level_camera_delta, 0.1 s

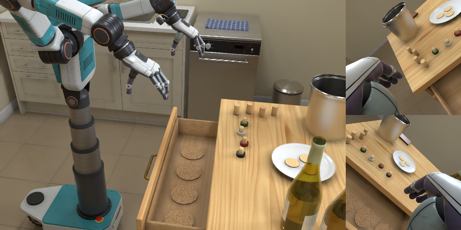R -71 527 982, 0 100 -1, 99 0 -11, 93, tips 15 -10 122, 21 103 119, 4 105 123, -13 105 119, -28 101 98. L 63 556 1352, 0 100 0, -99 0 17, 93, tips 15 10 122, 21 -103 119, 4 -105 123, -13 -106 119, -28 -102 98. Camera 940, 0 53 85, 100 -1 0

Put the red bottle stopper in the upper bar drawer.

R539523513500489499500 L500500500
